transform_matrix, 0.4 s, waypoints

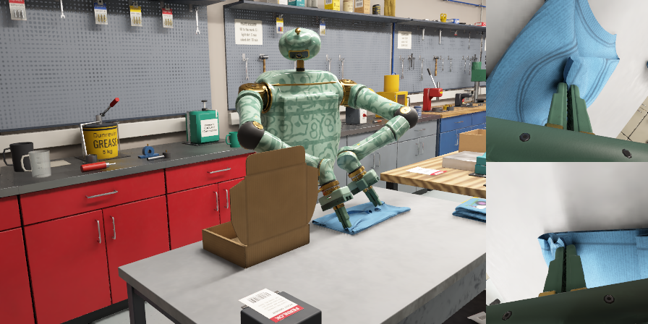R 469 -120 21, 50 11 -86, -84 -17 -51, 2. L 372 121 33, 46 33 -83, 67 48 57, 4. Base. Camera 1544 -1094 525, -86 47 -19, 48 88 -4
right matrix: 0.202 -0.842 0.500 0.469 -0.979 -0.170 0.111 -0.120 -0.008 -0.512 -0.859 0.021; gripper: 0.002
left matrix: -0.581 0.673 0.458 0.372 0.814 0.478 0.330 0.121 0.003 0.565 -0.825 0.033; gripper: 0.004
base: 0.000 0.000 0.000

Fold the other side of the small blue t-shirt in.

right matrix: 0.203 -0.838 0.507 0.469 -0.979 -0.170 0.111 -0.120 -0.007 -0.519 -0.854 0.020; gripper: 0.000
left matrix: -0.584 0.670 0.458 0.371 0.811 0.481 0.331 0.122 0.002 0.565 -0.825 0.030; gripper: 0.000
